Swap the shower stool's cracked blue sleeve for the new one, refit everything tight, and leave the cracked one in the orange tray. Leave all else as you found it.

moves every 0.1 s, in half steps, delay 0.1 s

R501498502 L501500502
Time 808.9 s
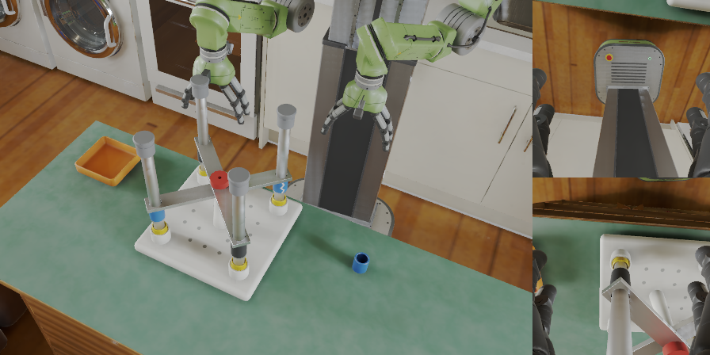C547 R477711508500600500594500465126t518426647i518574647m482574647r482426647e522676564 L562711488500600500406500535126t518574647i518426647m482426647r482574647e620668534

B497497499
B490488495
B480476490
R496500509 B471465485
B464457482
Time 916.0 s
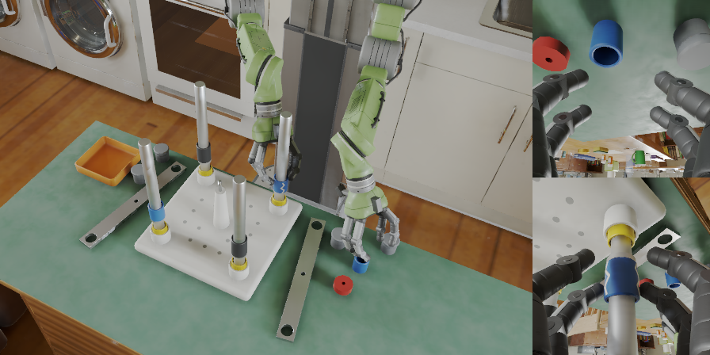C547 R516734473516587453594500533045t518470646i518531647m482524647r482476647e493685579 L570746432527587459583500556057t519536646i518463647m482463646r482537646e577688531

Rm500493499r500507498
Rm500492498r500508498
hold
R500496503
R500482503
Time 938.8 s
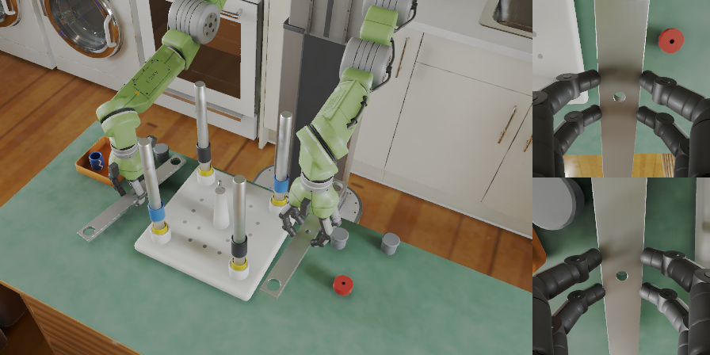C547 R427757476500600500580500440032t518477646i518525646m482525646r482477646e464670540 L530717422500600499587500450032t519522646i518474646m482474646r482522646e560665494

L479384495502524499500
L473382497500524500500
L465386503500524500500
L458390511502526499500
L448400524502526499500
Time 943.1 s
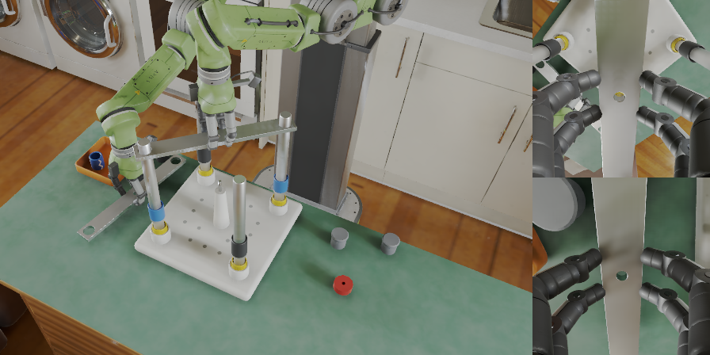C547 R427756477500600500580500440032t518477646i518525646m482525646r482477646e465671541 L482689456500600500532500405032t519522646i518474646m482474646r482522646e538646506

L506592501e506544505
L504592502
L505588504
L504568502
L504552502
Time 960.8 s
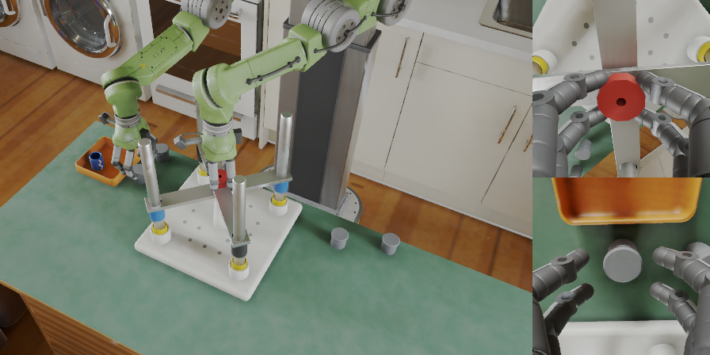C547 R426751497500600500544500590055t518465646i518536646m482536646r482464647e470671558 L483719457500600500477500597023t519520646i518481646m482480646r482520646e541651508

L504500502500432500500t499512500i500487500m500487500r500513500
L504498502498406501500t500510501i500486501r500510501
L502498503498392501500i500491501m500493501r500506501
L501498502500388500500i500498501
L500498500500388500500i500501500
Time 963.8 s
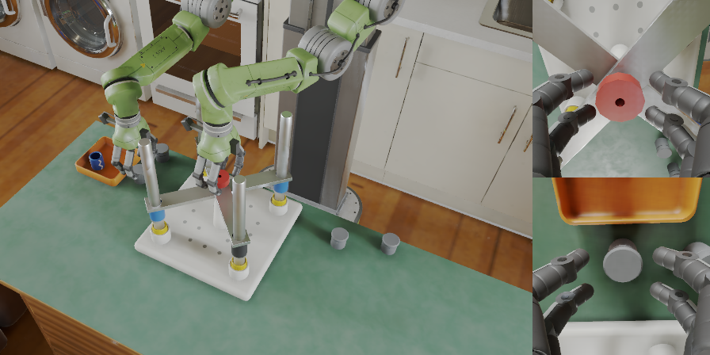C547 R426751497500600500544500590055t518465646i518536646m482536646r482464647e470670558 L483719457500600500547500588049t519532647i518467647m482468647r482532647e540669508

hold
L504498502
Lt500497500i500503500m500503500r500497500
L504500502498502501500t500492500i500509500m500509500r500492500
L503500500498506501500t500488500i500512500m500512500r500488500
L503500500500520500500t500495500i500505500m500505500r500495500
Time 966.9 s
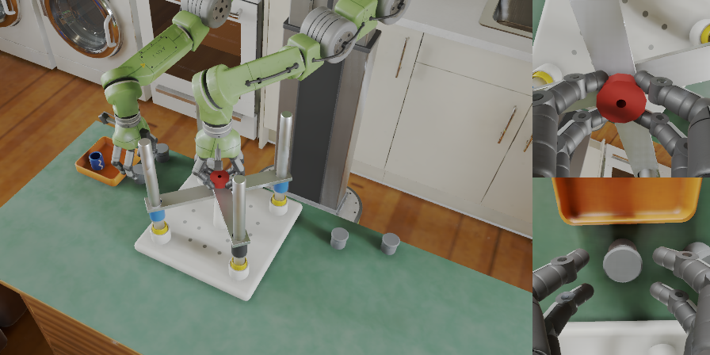C547 R426751497500600500544500590055t518465646i518536646m482536646r482464647e470670558 L483720457500600500401500516021t519518646i518481645m482483645r482517645e541657509

L504502499500612500500
L504502499500612500500
L503502500500612500500e499478498
L503502500500604500500
L503502500500568500500
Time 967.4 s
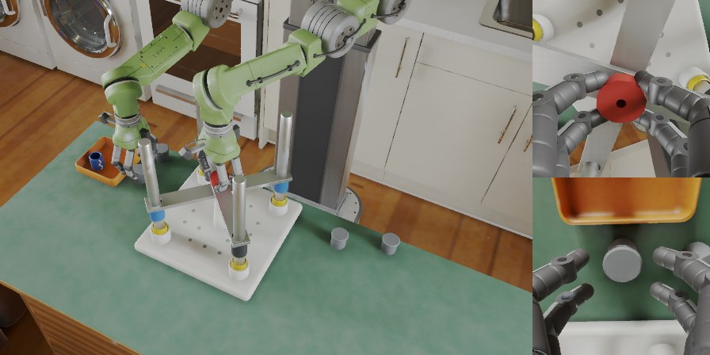C547 R426751497500600500544500590055t518465646i518536646m482536646r482464647e470670557 L483720457500600500459500591021t519518645i518481645m482483645r482517645e541653509

hold
hold
hold
L503498500500500500500
Lt499489496i501517494m501515495r501485494
hold
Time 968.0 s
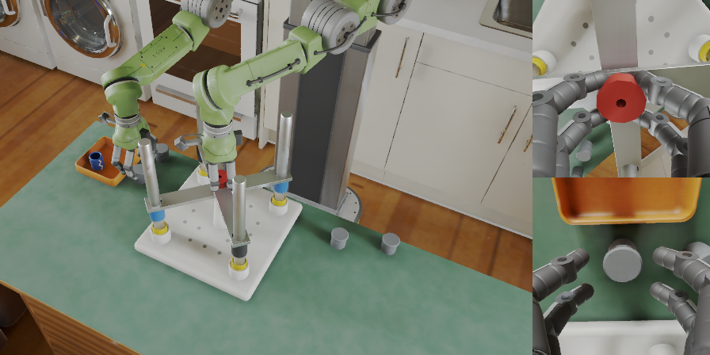C547 R426751497500600500544500590055t518465646i518536646m482536646r482464647e470670557 L483720457500600500479500598021t519518646i518481645m482483645r482517645e541652508

hold
R503494500
hold
hold
R502498503
Lt499492497i501512496m501511496r501489496
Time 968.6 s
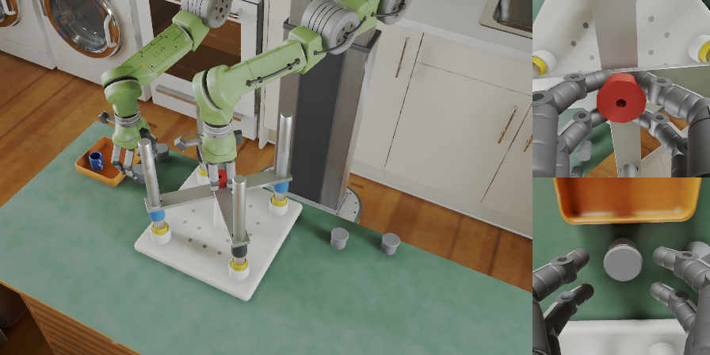C547 R426751497500600500544500590055t518465646i518536646m482536646r482464647e470670558 L483720457500600500479500598021t519518646i518481645m482483645r482517645e541652508

L503500500t500498499i500503499m500503499r500497499
L503502500498496501500t500501500i500499500m500499500r500501500
L503502500498494501500t500501500i500499500m500499500r500501500
L503502500500490500500t500501500i500498500m500498500r500501500
L503502500500478500500t500502500i500497500m500498500r500502500
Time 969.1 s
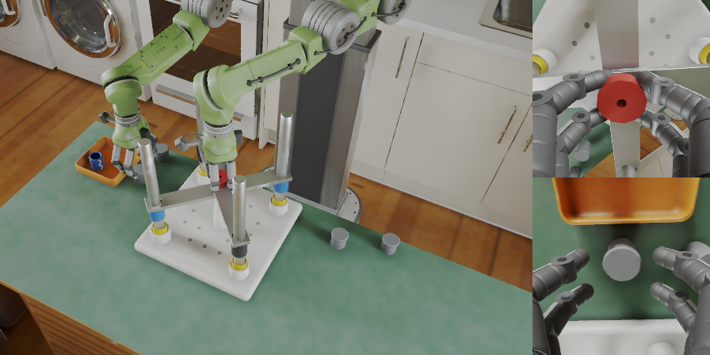C547 R426751497500600500544500590055t518465646i518536646m482536646r482464647e470670558 L483720457500600499476500597025t519521646i518480646m482482645r482519645e541653509

L501502502500458500500t500506500i500493500m500492500r500507500
L502502503500428500500t500512500i500488501m500488501r500513501
L501498502500404500500t499510500i500490501r500514501
L504498502500392500500t499505501i500495501r500508501
L504498502500390500500r500502500
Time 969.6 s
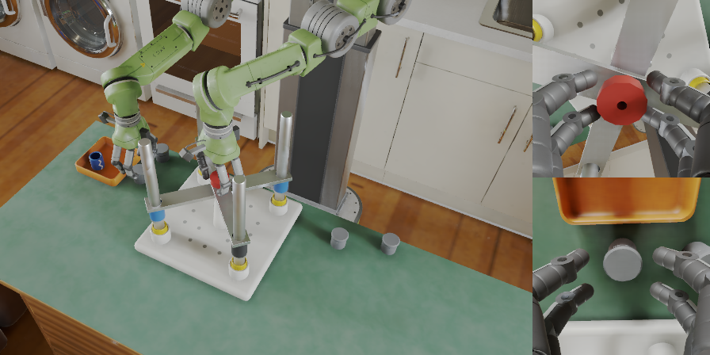C547 R426751497500600500544500590055t518465646i518536646m482536646r482464647e470670558 L483721457500600500434500575046t519531646i518469646m482471646r482530646e541655509

L504498502500390500500r500499500
L503498500500388500500m500499500
L501498502500388500500
L501498502500388500500
L501498502500390500500
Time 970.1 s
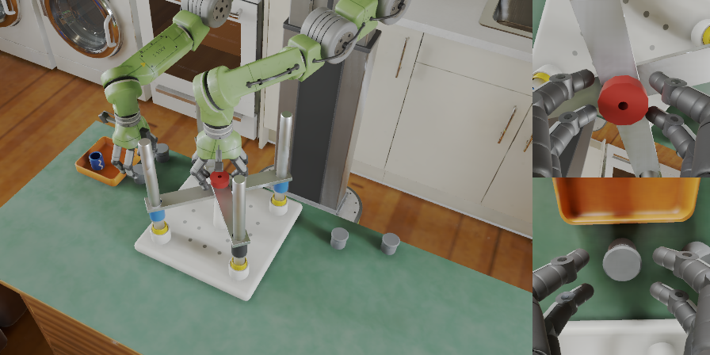C547 R426751497500600500544500590055t518465646i518536646m482536646r482464647e470670558 L483721457500600500401500487047t518532647i518468647m482469646r482532646e541659509

L503500500499390498500
L503500500499390498500
L501498502500390500500
L504498502500388500500
L504498502500388500500
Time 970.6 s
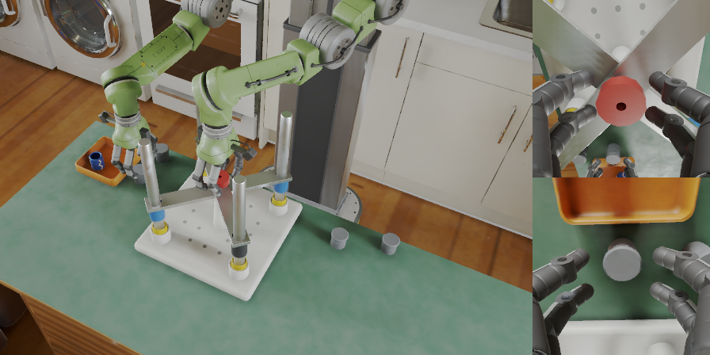C547 R426751497500600500544500590055t518465646i518536646m482536646r482464647e470670558 L483721457501600500455501410047t518532647i518468647m482468646r482532646e540662508

L504498502500388500500
L503498500500390500500
L503498500500390500500
L501498502498390501500
L501500502498388501500
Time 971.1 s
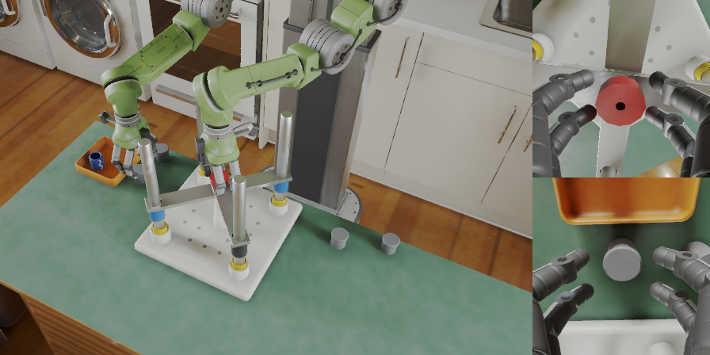C547 R426751497500600500544500590055t518465646i518536646m482536646r482464647e470670558 L483721457500600501550501414047t518532647i518468647m482468646r482532646e540665508

L501500502500388500500
L503498500500390500500
L504498502500388500500
L504498502500388500500
L503498500500388500500
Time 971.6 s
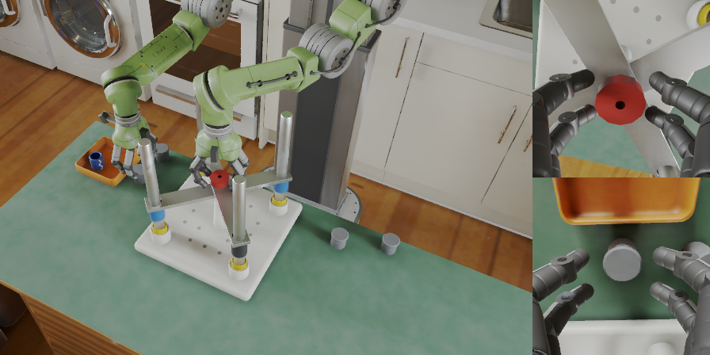C547 R426751497500600500544500590055t518465646i518536646m482536646r482464647e470670558 L483721457500600500600500494047t518532647i518468647m482468646r482532646e540668508

L503498500500390500500
L504500502500390500500
L501498502498390501500
L501498502498398501500
L502498503500436500500
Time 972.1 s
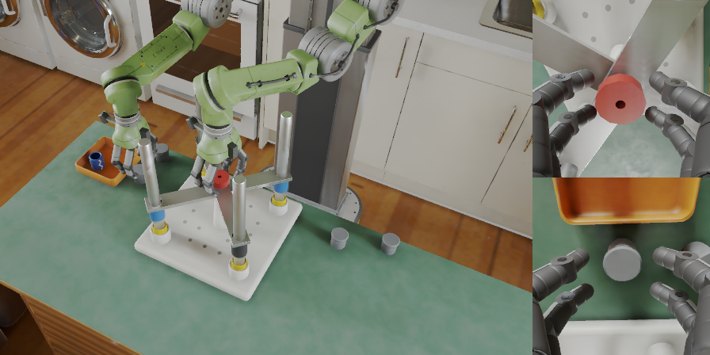C547 R426751497500600500544500590055t518465646i518536646m482536646r482464647e470670558 L483721457500600500553500585047t518532647i518468647m482468646r482532646e540670508

L504498502
hold
hold
L503498500498502501500t500496500i500504500m500503500r500497501
L501498502500508503500t500490500i500509500m500509500r500492501
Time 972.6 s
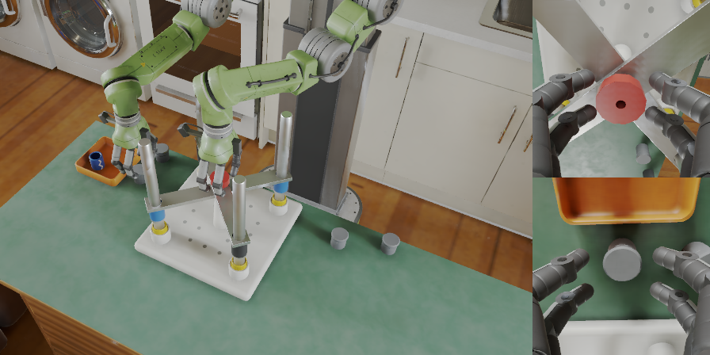C547 R426751497500600500544500590055t518465646i518536646m482536646r482464647e470670558 L483721457500600500535500593047t518532647i518468647m482468646r482532646e540670508

L501498502501520502500t500487500i500512500m500512500r500488500
L504498502500538500500t500494500i500507500m500510500r500489500
L503498500500568500500t500495500i500505500m500505500r500494500
L503498500500594500500t500497499i500503499m500502499r500498499
L503498500500608500500t500493497i500509497m500506497r500493497e499484498
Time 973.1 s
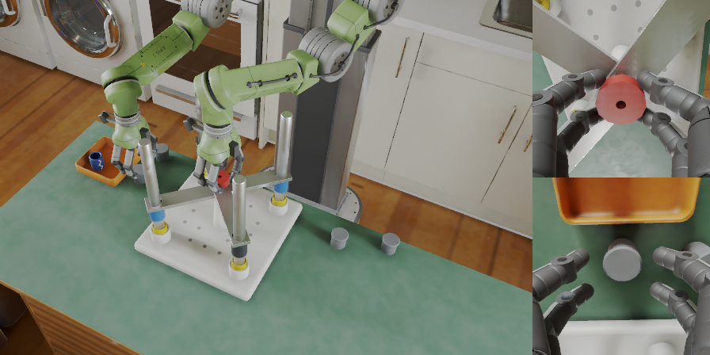C547 R426751497500600500544500590055t518465646i518536646m482536646r482464647e470670558 L483721457499600500567500575025t518520647i518479647m482480647r482520647e540670508

L504498502500612500500t500489496i500514495m500512496r500487495
L503498500500612500500t500487495i500518493m500517494r500484494
L503496500500614500500t500487495i500519493m500518493r500484494
L504496502500614500500
L504496502500612500500
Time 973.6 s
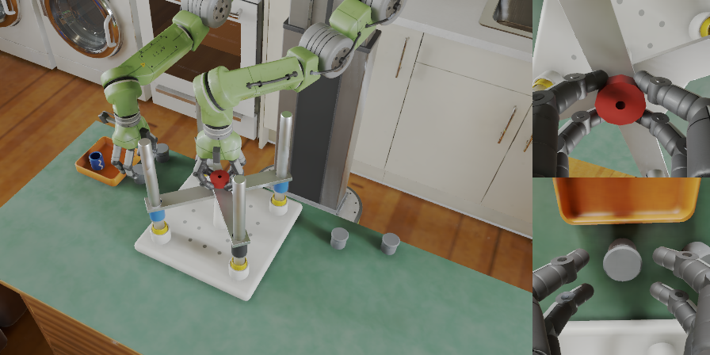C547 R426751497500600500544500590055t518465646i518536646m482536646r482464647e470670558 L483721457500600501599500485021t519518646i518481646m482482645r482518645e540667508

L504496502500612500500
L504496502500612500500
L504496502500612500500
L504496502500612500500
L504496502500612500500
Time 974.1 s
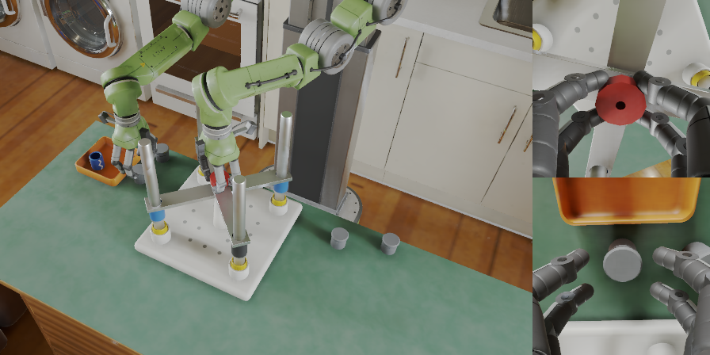C547 R426751497500600500544500590055t518465646i518536646m482536646r482464647e470670558 L483721457500600501542500409020t519517646i518481646m482482645r482518645e540665508

L504496502500612500500
L504496502500612500500
L504496502500612500500
L504496502500612500500e499480498
L506496501500612500500
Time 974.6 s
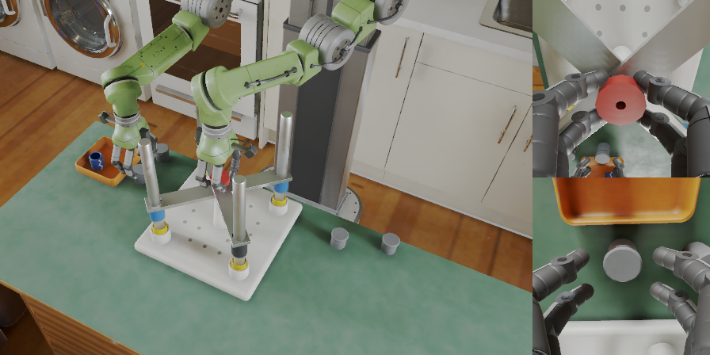C547 R426751497500600500544500590055t518465646i518536646m482536646r482464647e470670558 L482721457501600500447501415020t519517646i518481646m482482645r482518645e540662508

L506496501500612500500
L506496501500612500500
L506496501500610500500
L506496501500612500500
L504496502500612500500
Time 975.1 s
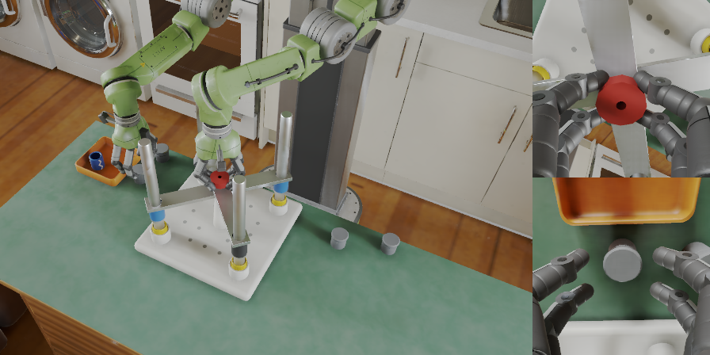C547 R426751497500600500544500590055t518465646i518536646m482536646r482464647e470670558 L483721457501600499400501497020t519518646i518482646m482482645r482518646e541659509

L503496500500612500500i501517493m501515494r501484494
L503496500500612500500
L504496499500612500500
L506496501500612500500
L503498500500604500500
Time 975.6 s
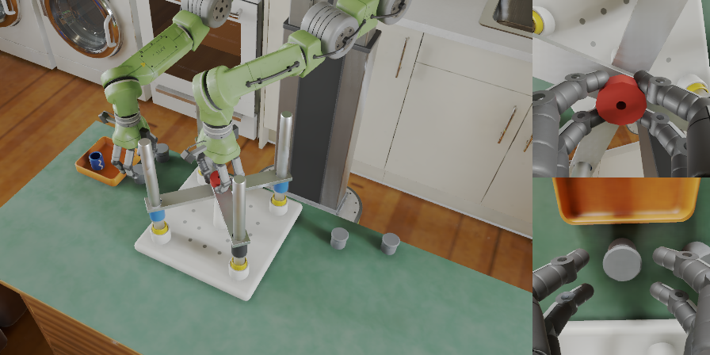C547 R426751497500600500544500590055t518465646i518536646m482536646r482464647e470670558 L483721457500600499443501582020t519518646i518482646m482482645r482518646e541655509

R503498500 L503496500500568500500
L504496502500528500500
hold
Lt499488495i501517493m501516494r501484494
Lt499491497i501513495m501512496r501488496
Lt500497499i500505499m500504499r500496499
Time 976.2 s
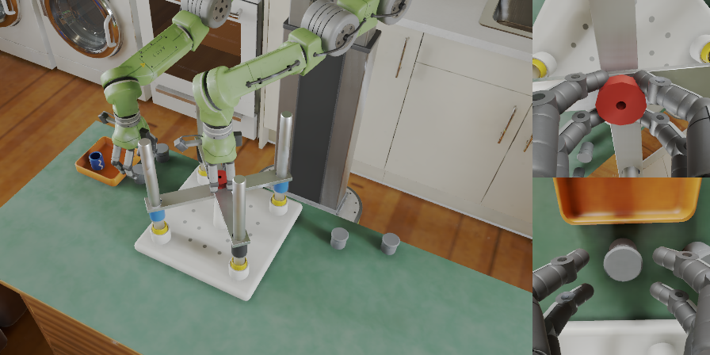C547 R426751497500600500544500590055t518465646i518536646m482536646r482464647e470670558 L483721457500600500480500598020t519518646i518481646m482482646r482518646e541654509

L504496499500498500500t500501500i500499500m500499500r500501500
L504498499500494500500t500501500i500499500r500501500
L503498500500490500500t500501500i500498500m500498500r500502500
L504498502500478500500t500502500i500498500m500498500r500502500
L504498502500462500500t500506500i500494500m500494500r500506500
L504500502500432500500t499513499i500489500m500488500r500512500
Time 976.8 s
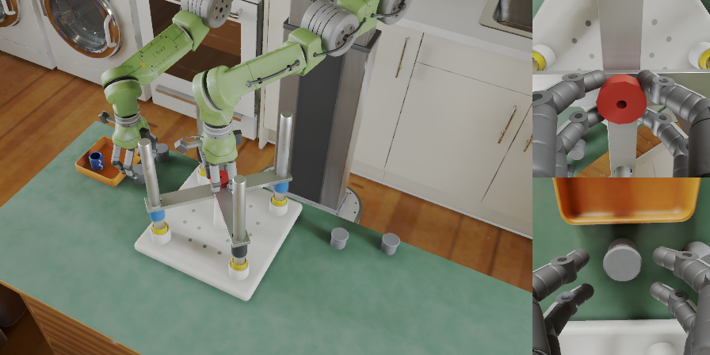C547 R426751497500600500544500590055t518465646i518536646m482536646r482464647e470670558 L483721457500600500464500593028t519522647i518478646m482478646r482522646e541654509

L503500500500406500500t499510500m500490500r500510500
L501498502500392500500e498506497
L501498502500388500500
L502498503498388501500
L504498502498388501500
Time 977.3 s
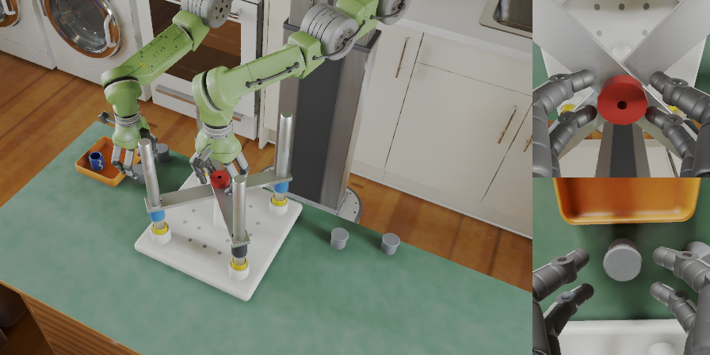C547 R426751497500600500544500590055t518465646i518536646m482536646r482464647e470670558 L483721457500600500408500538048t518532647i518468646m482469646r482532646e541656508

L504498502500388500500
L503498500500388500500
L501498502500388500500
L501500502500390500500
L503500500500390500500
